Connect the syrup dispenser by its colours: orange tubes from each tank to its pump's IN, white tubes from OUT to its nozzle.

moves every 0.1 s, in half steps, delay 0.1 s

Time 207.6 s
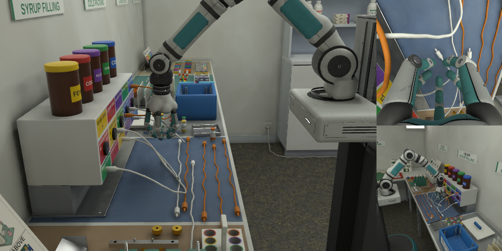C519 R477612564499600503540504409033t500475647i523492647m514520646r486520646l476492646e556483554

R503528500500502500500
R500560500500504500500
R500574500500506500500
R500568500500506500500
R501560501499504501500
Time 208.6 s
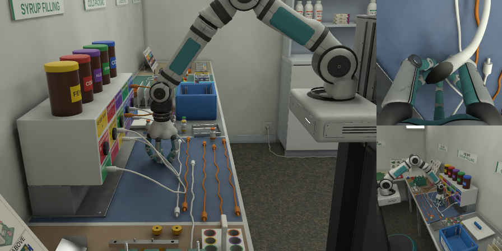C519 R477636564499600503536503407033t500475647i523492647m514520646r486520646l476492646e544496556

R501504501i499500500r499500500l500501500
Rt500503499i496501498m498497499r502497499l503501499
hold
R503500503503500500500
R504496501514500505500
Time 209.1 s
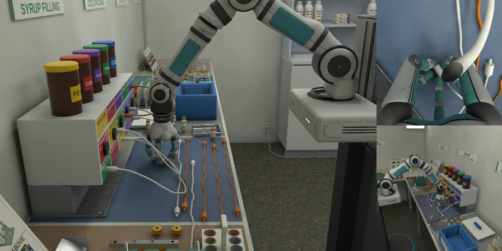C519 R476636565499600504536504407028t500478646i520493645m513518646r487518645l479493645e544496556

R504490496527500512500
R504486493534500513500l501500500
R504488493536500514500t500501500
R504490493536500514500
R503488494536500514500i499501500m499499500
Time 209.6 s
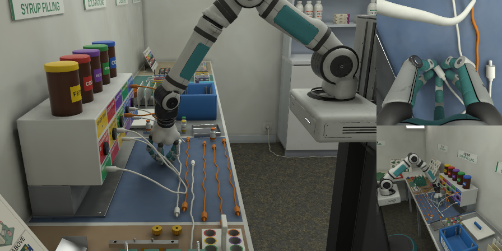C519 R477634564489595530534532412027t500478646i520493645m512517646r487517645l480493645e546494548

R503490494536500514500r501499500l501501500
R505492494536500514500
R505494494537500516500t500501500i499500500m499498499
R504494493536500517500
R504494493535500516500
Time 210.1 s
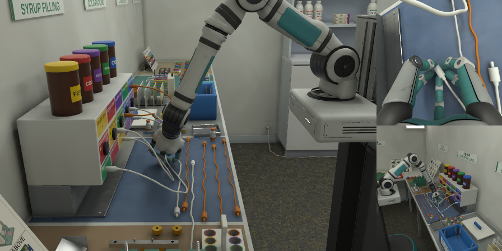C519 R477632563477577559528564428026t500478646i518494645m512517646r488517646l481494645e545496537

R505494494536500514500t500502499i499500500r501499499l501500499
R505496494536500514500
R504496493536500514500l501500500
R504498493536500514500
R505498494533500514500
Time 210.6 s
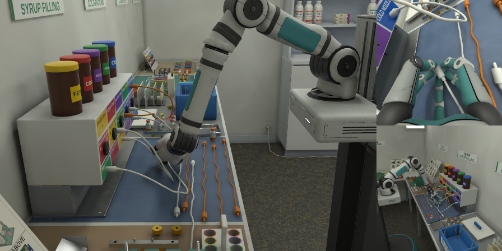C519 R478630561468547582517588457023t500480645i518494645m512516645r488516645l482494645e540509523

R506498497522500509500
R503498500t500500502i501500502m500500502r500501502l500500502
Rt500502502i499501502m499499502r501499502l502501502
Rt500503501i498501501m498498501l503501501
R501498501t500505500i496501500m497496500r502496500l505502500
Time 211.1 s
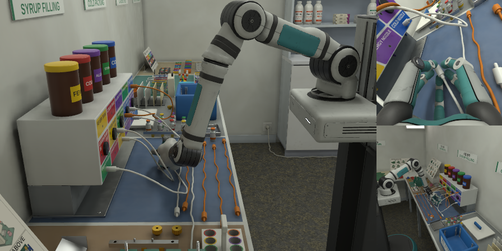C519 R478629560467537587514593465022t500482647i517495647m511515647r489516647l483494647e539513521

Rt500506500i495501500m497495500r503496500l506502500
Rt500505500i495501500m497496500r503496500l506502500
R501496501t500505500i495502500m500500499r503496500l502501499
Rt500501500i495502500r500500499
R503494503t500503498i497501498m496495497r503496497l506502497
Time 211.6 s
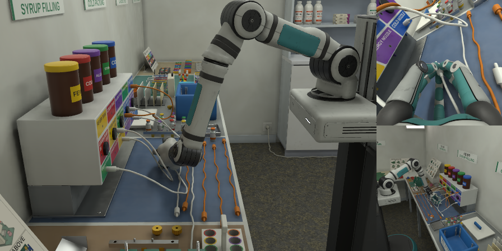C519 R478629560467537586514593465014t500488647i513496647m510513647r490513648l487496648e539513521

R503494503t500510494i487504491m489486492r509488491l516505491
R501490501t500518488i476508481m482477483r516478483l527508482
R501482501t500525482i466511471m477470471r522471472l536512470
R501476501
R501470501
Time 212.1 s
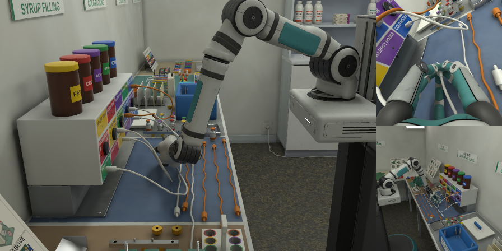C519 R478626560466537586514593465009t500490646i511496646m509510646r492511646l489496646e540511521

R501470501i468511472
R501480501
hold
hold
hold
hold
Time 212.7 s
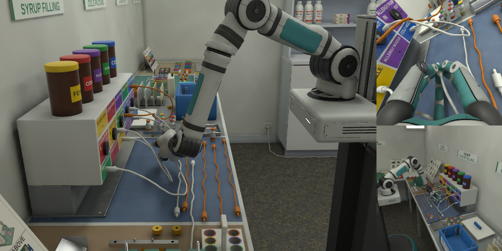C519 R478622560467537586514593465009t500490645i511496646m509510646r492511646l490496646e542507522

R531498504503498494500
R561494507502498491500
R573488510486512506500
R568484509463530526500
R554480509449546543500
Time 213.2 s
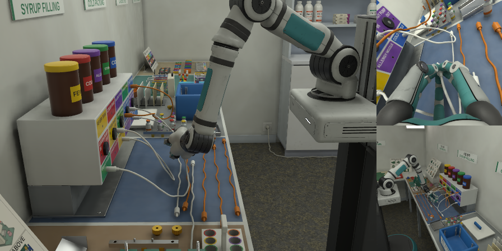C519 R492620561472546584505589454009t500490645i511496646m509510646r492511646l490496646e547498523

R540478507443558553500
R528474505440564556500
R520470505443566556500
R513468504446570556500
R509468502447572554500
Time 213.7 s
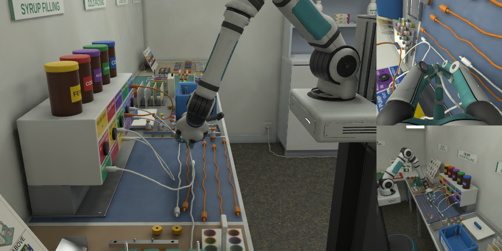C519 R499614562484575564433540437009t500490645i511496646m509510646r492511646l490496646e561480534

R503466503448572553500
R497468503450572552500
R493470502450576549500
R492472500448576547500
R490472502449578546500
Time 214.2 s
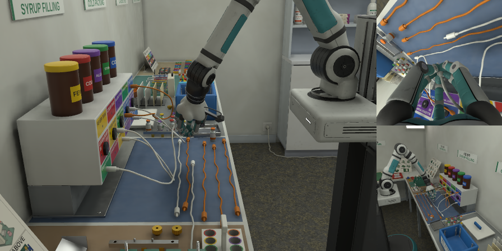C519 R498607561479591536402479495009t500490645i511496646m509510646r492511646l490496646e575470544

R490472502449578543500
R490474502447576543500
R487474502445570545500
R482470502448546547500
R475466501453524554500
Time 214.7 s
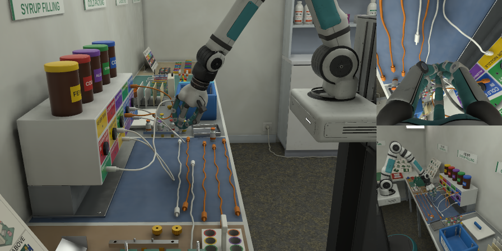C519 R493600560455589510437460567009t500490645i511496646m509510646r492511646l490496646e586465550

R472468501451524553500
R472476498444536546500
R473484497435552535500
R470486500428562528500
R470490500425564526500
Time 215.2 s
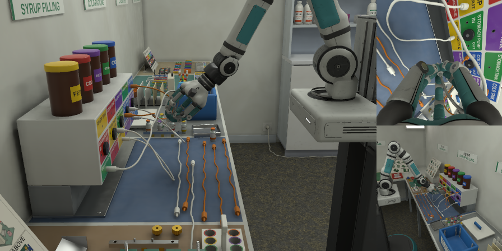C519 R484593559424565495485490598009t500490645i511496646m509510646r492511646l490496646e584466554

R467492500423564524500
R466496499422562526500
R465498500419560529500
R460500502416556532500
R456500503418554533500
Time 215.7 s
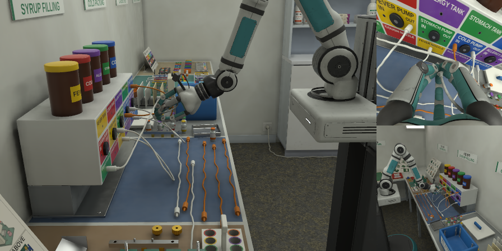C519 R473592558409542503531562573008t500490646i510496646m509510646r492511646l489496646e571472553

R448504503424548536500
R439508504435540535500
R438512505460524526500
R447512508485508513500
R471508508
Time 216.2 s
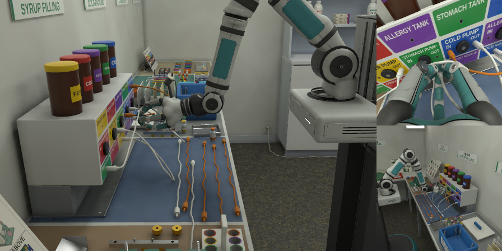C519 R457595558404523515526592528008t500491645i510496646m509510646r491511646l489496646e554485549

hold
R500496506
hold
hold
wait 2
R499496507498500496500
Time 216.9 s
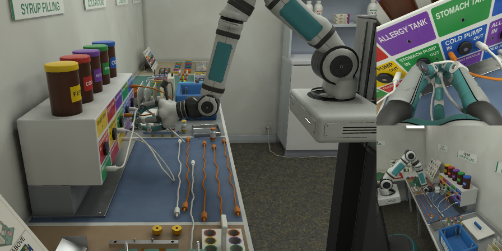C519 R456595558404522515526592528008t500491645i510496646m509510646r491511646l489496646e553486549

R495494509498500490500
R492492509498500487500
R489492509498500490500
R488494508
R488496508
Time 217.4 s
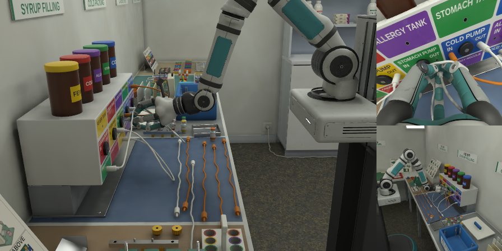C519 R454595559405529515532591528008t500491645i510496646m509510646r491511646l489496646e555484549

R489496509
R490496507
R489494509
R485496508
R501498501500500500500
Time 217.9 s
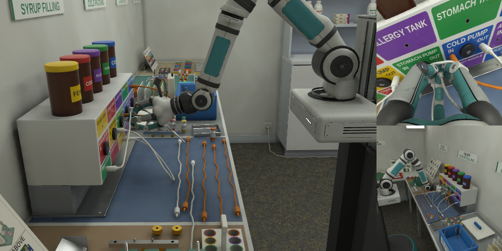C519 R452595559406530515533590528008t500491645i510496646m509510646r491511646l489496646e555484549

hold
hold
R500498506
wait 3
R497496506
R496496504
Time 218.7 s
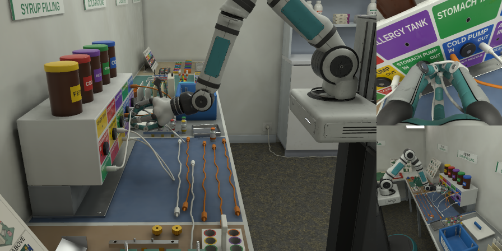C519 R453595558406529515532590528008t500491645i510496646m509510646r491511646l489496646e555484549

hold
R495498506
R494496503
R494496500
hold
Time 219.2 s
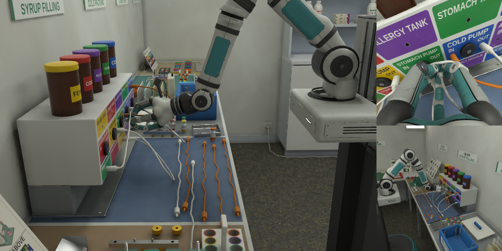C519 R453595558406529515533590528008t500491645i510496646m509510646r491511646l489496646e555484549

R493496502
R494496500
hold
R497498503
R499496504
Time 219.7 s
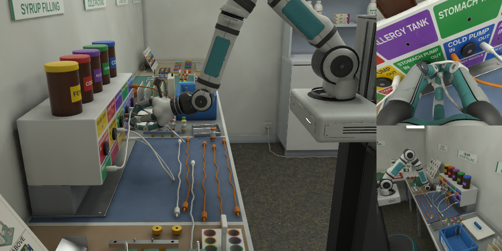C519 R453595558406529515533590528008t500491645i510496646m509510646r491511646l489496646e555484549

R496496502
hold
R494496500
hold
hold
R497494506
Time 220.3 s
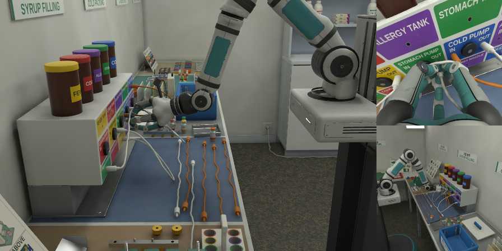C519 R452595558406530515533590527008t500491645i510496646m509510646r491511646l489496646e555484548

hold
R499496507
R500496508
R499496504
R497498500
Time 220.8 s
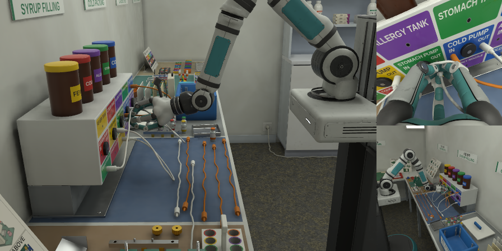C519 R453595558406529515533590528008t500491645i510496646m509510646r491511646l489496646e555484549

hold
R496498502
hold
R496498504
R499498504
R497498500
hold
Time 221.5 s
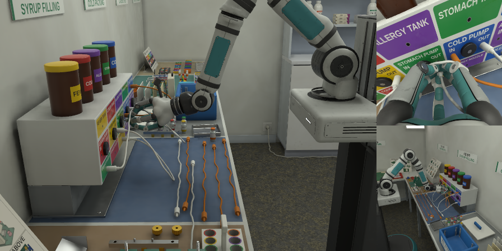C519 R453595558406529515532590527008t500491645i510496646m509510646r491511646l489496646e555484549

R494498500
R493498502
hold
R496498504
R497498506
R497498506
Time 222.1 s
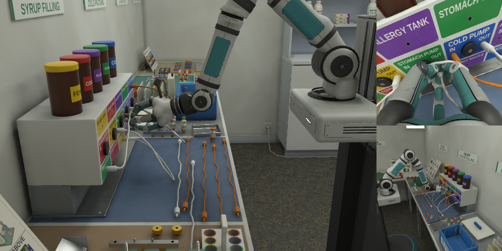C519 R453595558406529515533590527008t500491645i510496646m509510646r491511646l489496646e554484549

R500498506
R499496501
hold
R497496500
R496498502
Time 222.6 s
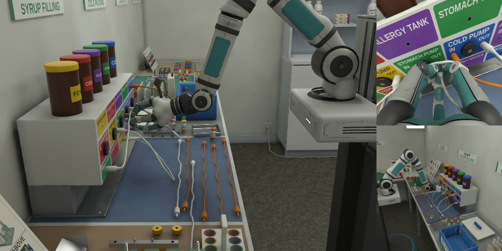C519 R453595558406529515533590527008t500491645i510496646m509510646r491511646l489496646e554484548

R494498500
R494496503
R497494503
R499494504
hold
R502494504
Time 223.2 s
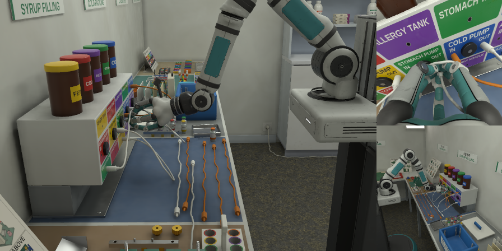C519 R453595558406530515533590528008t500491645i510496646m509510646r491511646l489496646e555484548

R500494503
R497498500
hold
R496498502
hold
R496496504
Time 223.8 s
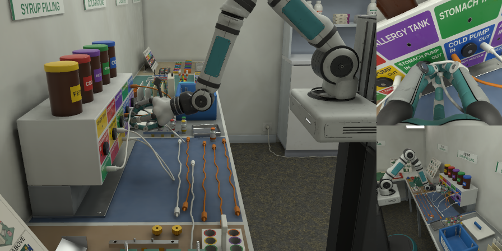C519 R453595557406529515532591527008t500491645i510496646m509510646r491511646l489496646e555484548

R499496507
R498496509
R500496511
R502498504
R499498499
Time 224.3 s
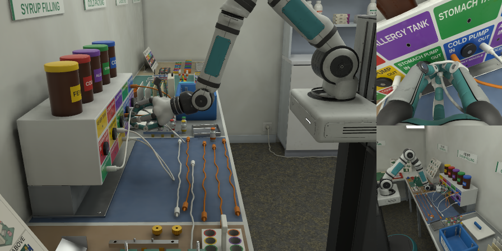C519 R453595558406529515532590528008t500491645i510496646m509510646r491511646l489496646e555484549

R497498500
R496496502
R494498500
R494498503
R497498506
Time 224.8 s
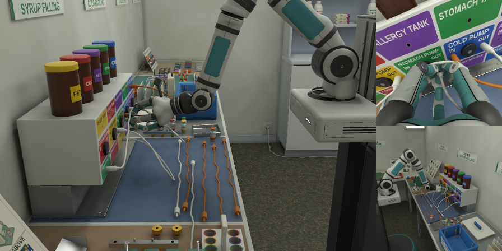C519 R452595558406529515533590527008t500491645i510496646m509510646r491511646l489496646e555484549

R498498509
R497498503
R497496500
R494496500
hold
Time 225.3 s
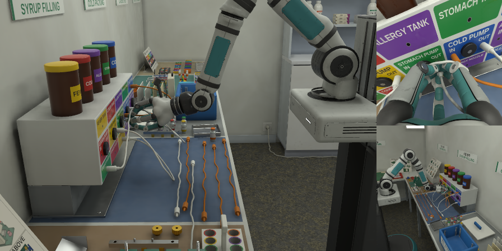C519 R453595558406529515533590528008t500491645i510496646m509510646r491511646l489496646e555484549

R493496502
hold
R496498504
R497498503
R496498502
hold
R494498500
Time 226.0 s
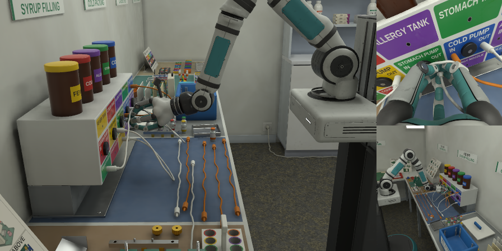C519 R452595558406529515533590527008t500491645i510496646m509510646r491511646l489496646e555484548

hold
R497498503
R499500504
R497500506
R499500507
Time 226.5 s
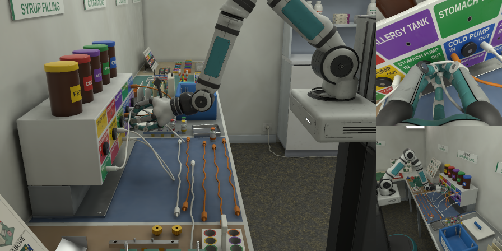C519 R453595558406529515532591527008t500491645i510496646m509510646r491511646l489496646e554484548

R502498504
R499498501
R497498500
hold
R494498500
hold
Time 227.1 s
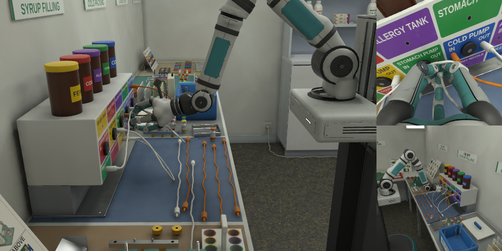C519 R452596558406529515533591527008t500491645i510496646m509510646r491511646l489496646e554485548

R497498503
hold
R499498504
R501498501
R500496503
R500496503
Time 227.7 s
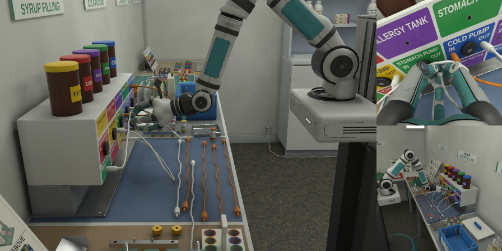C519 R453596558406529515532591527008t500491645i510496646m509510646r491511646l489496646e554484548

R503494500
R500496503
R499498504
R496500502
hold
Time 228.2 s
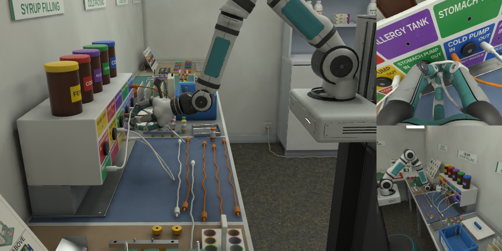C519 R453595558406529515532591527008t500491645i510496646m509510646r491511646l489496646e554484548

R494498500
hold
R497496503
R499494501
hold
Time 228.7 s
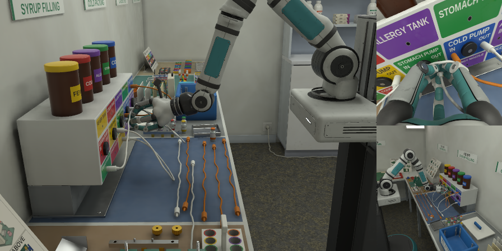C519 R453595558406529515532591527008t500491645i510496646m509510646r491511646l489496646e555484548

R500492503
hold
R502494504
R503496506
R500498503
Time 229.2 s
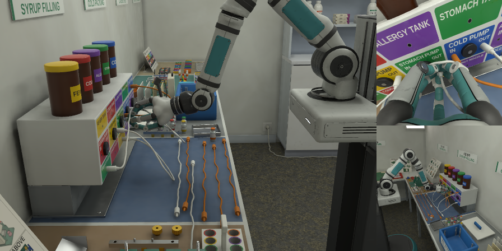C519 R453594558406529515532590528008t500491645i510496646m509510646r491511646l489496646e555484549

R497498500
R497498500
R494498500
R493498502
R494496503
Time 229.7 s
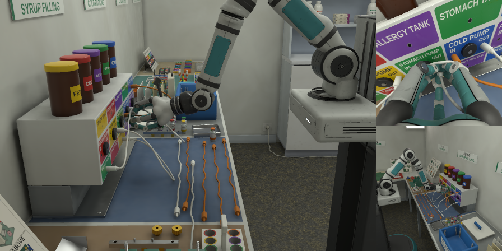C519 R452594557406529515533591527008t500491645i510496646m509510646r491511646l489496646e555484548

R496496507
R498496509
R499494507
R500494508
R502498507
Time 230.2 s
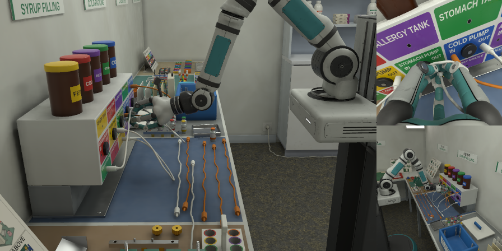C519 R453594558406530515533590528008t500491645i510496646m509510646r491511646l489496646e555483549

R499498501
R497498500
R496498502
R494498503
R494496503
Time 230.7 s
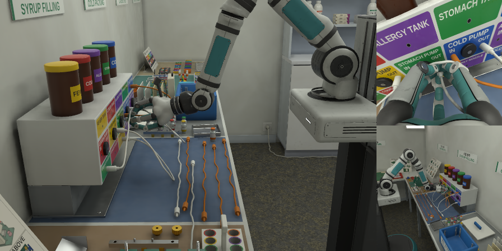C519 R453594558406529515533590528008t500491645i510496646m509510646r491511646l489496646e555484549

R497496506
R497498506
R497498503
R496498502
R494498500
hold
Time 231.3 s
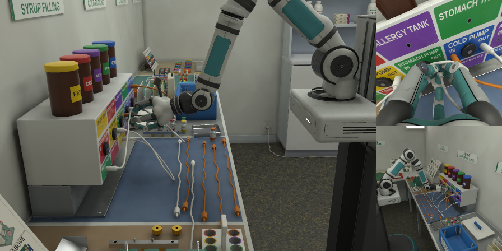C519 R453595558406529515532590528008t500491645i510496646m509510646r491511646l489496646e555484549

R494498503
R497498506
R498500509
R498500511
R500498508
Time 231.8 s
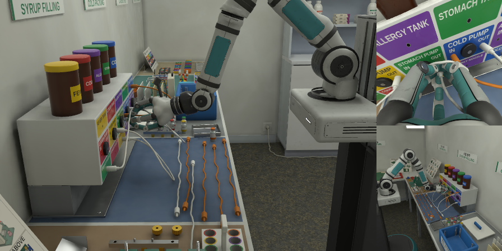C519 R453595558406529515532590528008t500491645i510496646m509510646r491511646l489496646e555484549

R499496501
R497496500
R497496500
R496498502
R493498502
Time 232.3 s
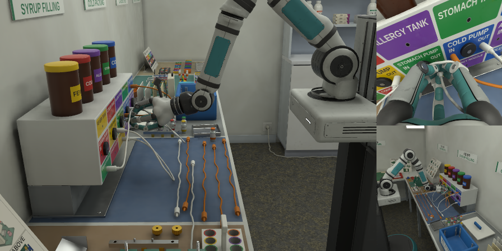C519 R453595558406529515533590528008t500491645i510496646m509510646r491511646l489496646e555484549

R496498504
R499498504
R499498501
R496498502
R494498500
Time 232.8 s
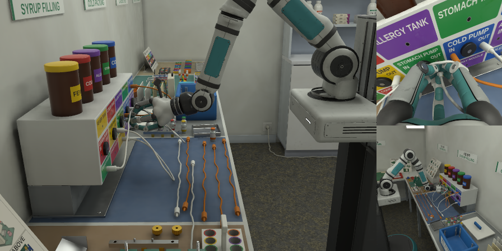C519 R453595558406529515532590527008t500491645i510496646m509510646r491511646l489496646e554484549

hold
R493498502
R496500504
R497502506
R497502506
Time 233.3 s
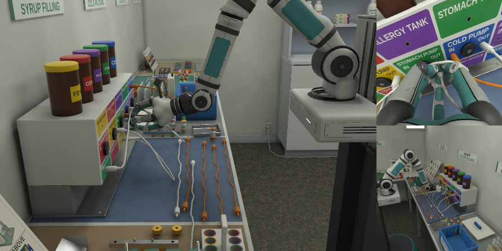C519 R453596558406529515532590528008t500491645i510496646m509510646r491511646l489496646e554485549

R500500506
R500496503
R497496500
hold
R496498502
R493498502
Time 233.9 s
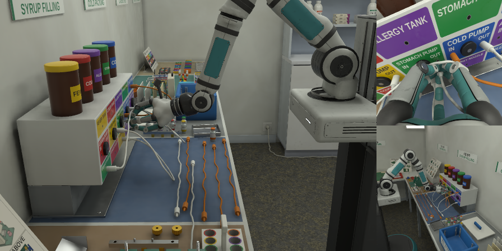C519 R453596558406529515533590527008t500491645i510496646m509510646r491511646l489496646e554485549

R496496502
R497498503
R497498506
R499498504
R501498501
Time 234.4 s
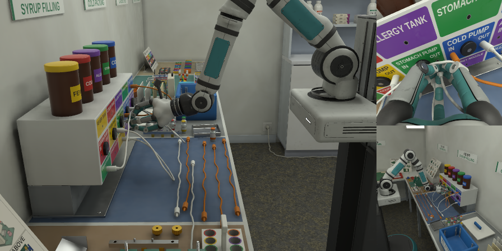C519 R453596558406529515532590528008t500491645i510496646m509510646r491511646l489496646e554485549

R499498501
R497496500
R496496502
hold
R494496500
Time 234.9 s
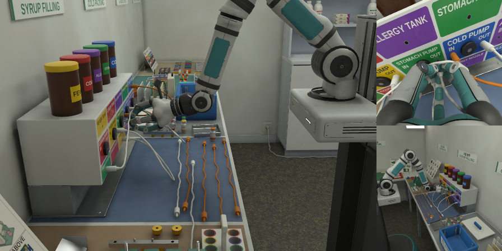C519 R453596558406529515533590527008t500491645i510496646m509510646r491511646l489496646e554485549

R496496502
R499496501
hold
hold
R513498501
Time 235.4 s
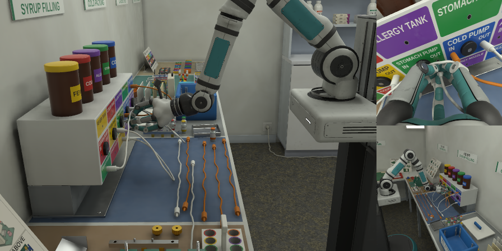C519 R453596558406529515533590527008t500491645i510496646m509510646r491511646l489496646e554485549

R523498499
R518498501
hold
hold
R501498501
